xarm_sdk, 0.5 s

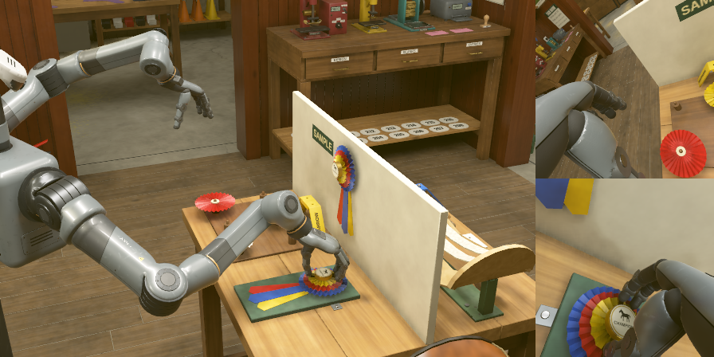R 556 -568 45, 0 1 -100, 68 -74 0, 54, tips 16 12 123, 27 82 124, 6 83 125, -16 82 121. L 604 -55 316, 0 0 -100, -100 0 0, 96, tips 17 13 122, 29 -106 123, 6 -107 125, -18 -107 121. Base. Camera -591 -1432 990, 67 61 -43, 67 -74 -2
right.set_servo_cartesian([555.8, -568.2, 44.7, -179.8, -0.3, 42.6])
right.set_gripper_position(481)
right.move_thumb(16.1, 11.6, 123.5)
right.move_index(26.7, 81.6, 124.5)
right.move_middle(5.6, 83.2, 124.7)
right.move_ring(-15.7, 81.9, 121.1)
left.set_servo_cartesian([603.8, -55.2, 315.5, -180.0, 0.0, -90.0])
left.set_gripper_position(850)
left.move_thumb(16.9, 12.6, 122.0)
left.move_index(29.1, -106.0, 123.5)
left.move_middle(5.6, -106.9, 124.6)
left.move_ring(-18.0, -107.0, 121.0)
base.move(0.0, 0.0, 0.0)

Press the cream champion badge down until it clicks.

right.set_servo_cartesian([558.8, -572.0, 64.6, -179.8, -0.3, 42.6])
right.set_gripper_position(478)
right.move_thumb(17.2, 11.8, 123.5)
right.move_index(27.2, 81.8, 124.5)
right.move_middle(5.6, 82.2, 124.8)
right.move_ring(-15.8, 82.2, 121.2)
left.set_servo_cartesian([603.8, -55.1, 315.5, -179.9, 0.0, -90.0])
